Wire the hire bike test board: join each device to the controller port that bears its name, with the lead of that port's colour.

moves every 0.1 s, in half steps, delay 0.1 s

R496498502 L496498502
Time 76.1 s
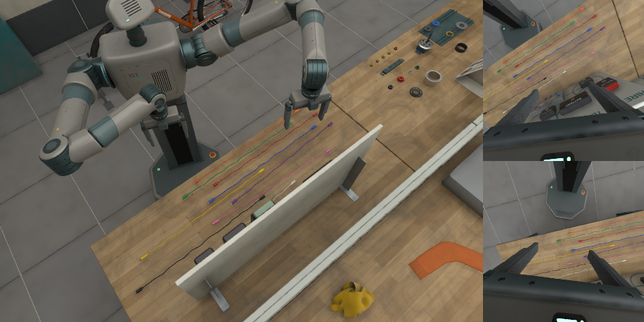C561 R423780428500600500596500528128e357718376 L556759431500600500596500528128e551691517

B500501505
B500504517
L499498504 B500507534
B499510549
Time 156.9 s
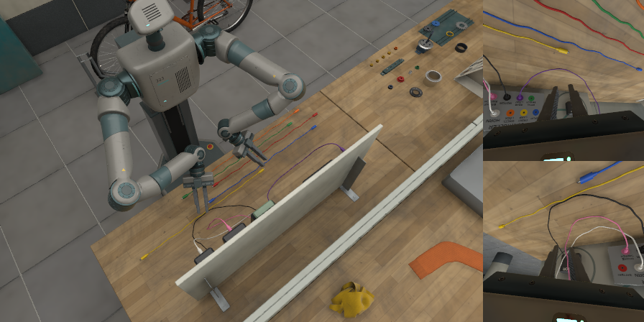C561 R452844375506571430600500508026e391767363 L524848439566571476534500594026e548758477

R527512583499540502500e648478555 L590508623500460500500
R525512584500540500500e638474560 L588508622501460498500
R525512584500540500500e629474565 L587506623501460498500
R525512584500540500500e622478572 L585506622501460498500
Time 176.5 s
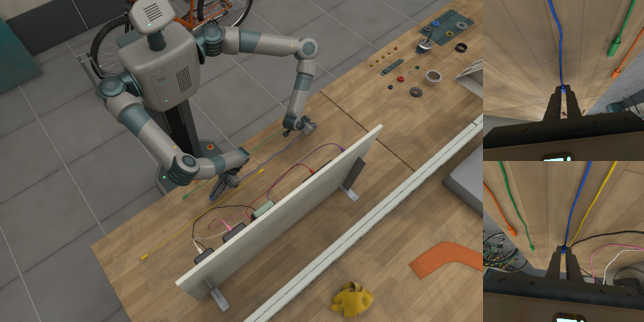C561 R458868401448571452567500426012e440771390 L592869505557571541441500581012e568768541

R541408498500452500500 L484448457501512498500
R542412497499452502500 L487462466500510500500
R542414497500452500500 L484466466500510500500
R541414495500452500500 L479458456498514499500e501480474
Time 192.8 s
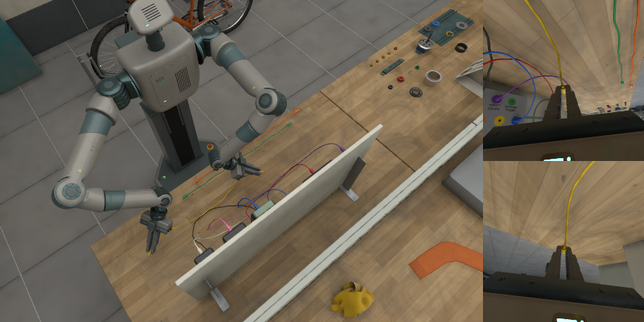C561 R396855333474571434593500463012e346759362 L516855427570571509488500599012e526754454

R546458513499466502500 L505454463500548500500
R546460513499470502500 L507454464500548500500
R545464515500472500500e490494502 L508454465500548500500
R554460517500470500500e490500502 L509458468500546500500e529462527
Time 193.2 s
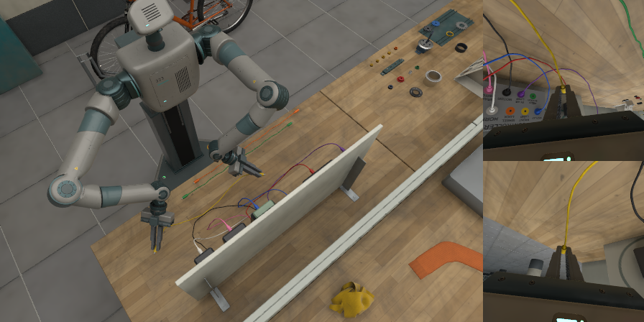C561 R403849334486571431598500481012e344755362 L517848421570571489515500599012e527745455

R568452521500464500500 L508464475500538500500e532482530
R585442527498458499500 L507472480500530500500e534490528
R596436532498454499500 L507478485500524500500
R601434536500452500500 L506480487500520500500
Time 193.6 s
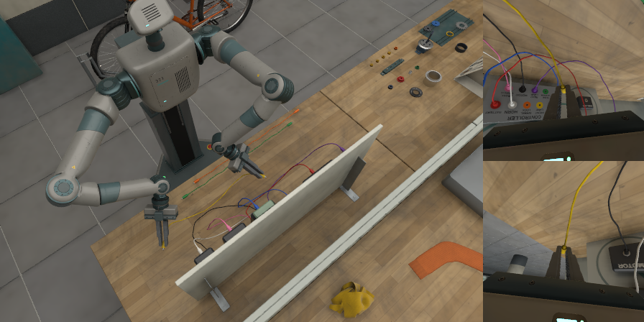C561 R414842337500571429600500500012e343754363 L518842417566571475535500594012e531740460

R601434536500450500500 L505482488498520499500e520494520
R600434537500450500500 L505482488498518499500e525502524
R600434537498450499500 L505482488498520499500e529504527
R597436537498452499500 L506478487500522500500e528496529
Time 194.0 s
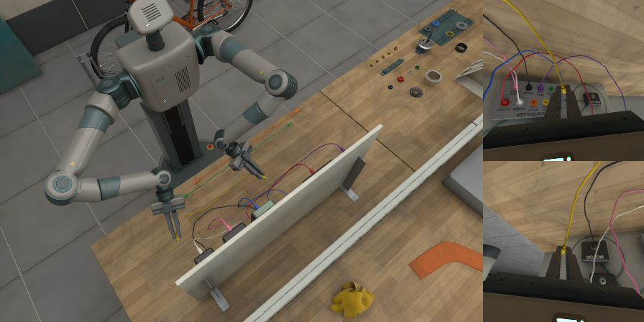C561 R430832343519571432596500527012e345748362 L519840414563570468545500589012e535738463

R589440534500456500500 L507474482500526500500
R578448529500462500500 L511472475499532502500
R567456520500468500500 L514468468499540502500e540470549
R565466510500474500500 L519474459500546500500e552488562
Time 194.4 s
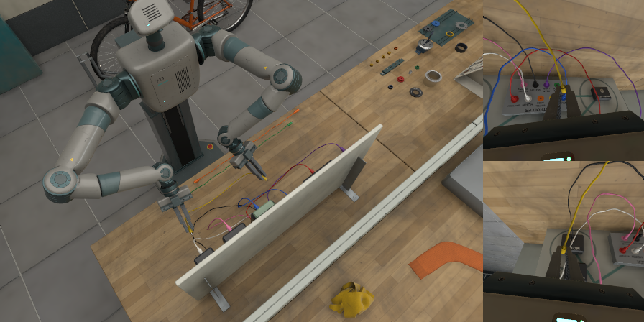C561 R444823347534571438587500549012e348742362 L520836411558571459558500582012e539736467

R569472496501476498500 L529482444500548500500e558504570
R573480476501480498500e533480499 L543506431500542500500e556540563
R575490451e542484497 L554534420499528502500e540560539
R571500435498492499500 L561554418497516500500
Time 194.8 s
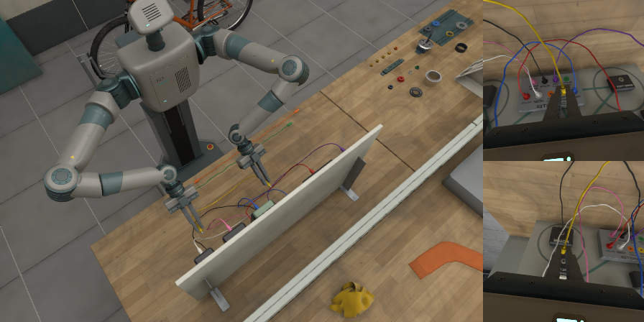C561 R455819346542571444580500559012e351738362 L525835401546571447576499565012e547735477

R566508428 L563558420
R557510433 L555548432
R544506445 L544530445
R530502465 L530516465
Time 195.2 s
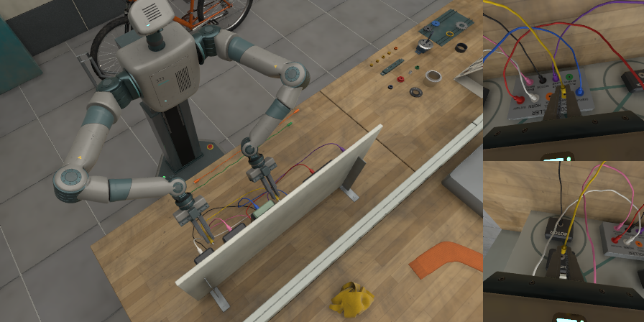C561 R465821334544571444579500561012e358737361 L534843389544571444579500562012e550744479

R517500480 L518506479
R509498492500500500500
hold
hold
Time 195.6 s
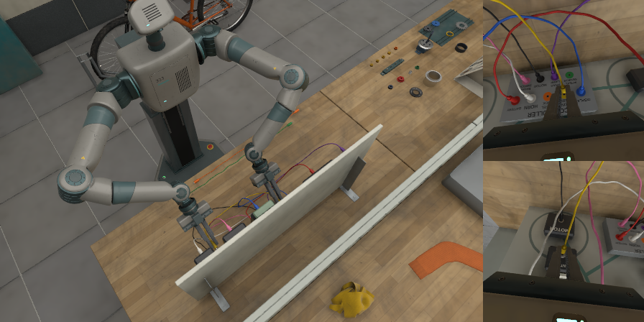C561 R468821330544571444579500561012e361738361 L537845385544570444579500562012e549746477

hold
hold
R501498498 L503498497500502500500
R505498494 L505496491
R508500491499500502500 L508496488
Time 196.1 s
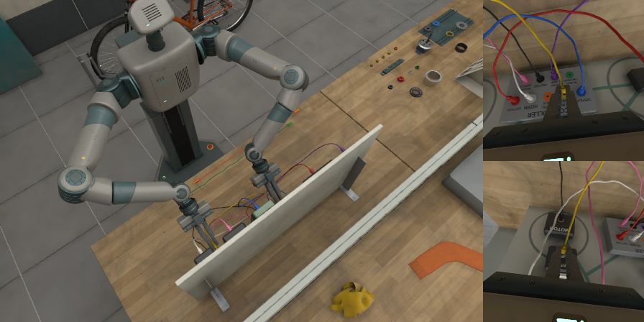C561 R469821330544571444579500561012e362738361 L538845384544571444579500561012e549747477

R511500491 L509496489
R510498488 L510498488
R510498488498500499500 L513498488
R512496486 L514498486498500499500
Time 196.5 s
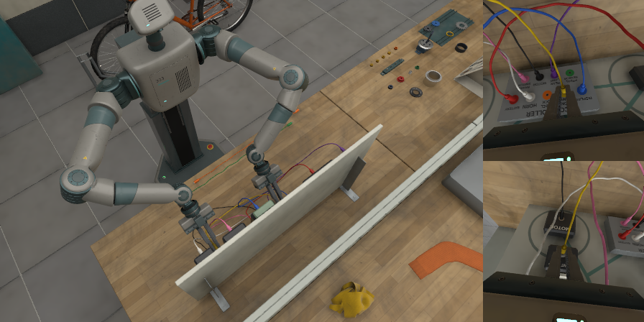C561 R470821328543571444579500561012e363738361 L539845382543571444579500561012e548746477

R511496483497500497500 L516498485
R515496479 L520498480497500497500
R516496475 L522498477
R519496471494500498500e518500500 L528496474495500496500
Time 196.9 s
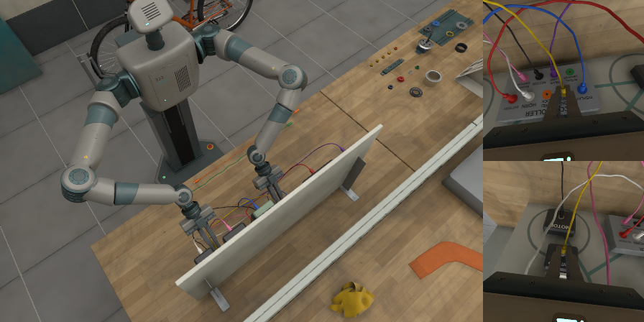C561 R471821327544571445579500562012e365739361 L540845381543571444579500561012e548747476

R522496468 L530496471494500495500
R519496469
R516496475 L525496477
hold
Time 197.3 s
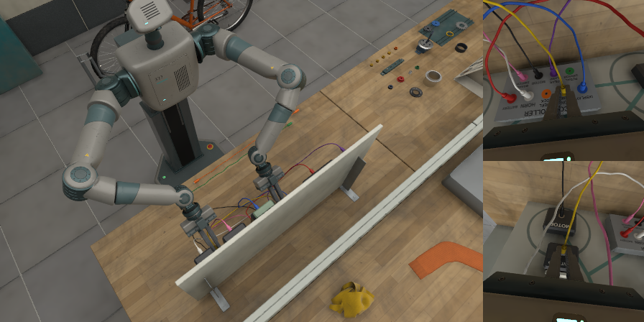C561 R472821326544571445578500562012e367738361 L540845380542571444580500561012e547747476

hold
R507496485 L514496486495500496500
R501498496497500497500 L505498497497500497500
R497498503498500499500 L499498504498500499500
